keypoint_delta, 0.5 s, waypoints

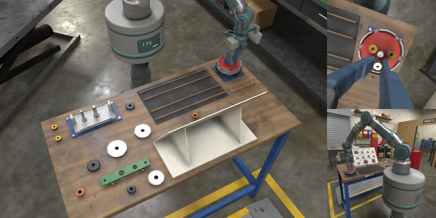R 350 999 1152, 0 100 0, 89 0 46, 18. Base. Camera 1084, -1 77 64, 100 1 0

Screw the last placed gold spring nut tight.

R501500496516499514489499485
